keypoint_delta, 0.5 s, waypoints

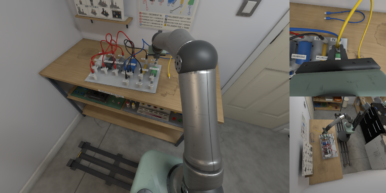R 82 482 713, 3 81 58, 100 0 -6, 14. Base. Camera 1421, 0 80 59, 100 0 0

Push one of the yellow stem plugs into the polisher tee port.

R500506499513502498486502500 B500499500
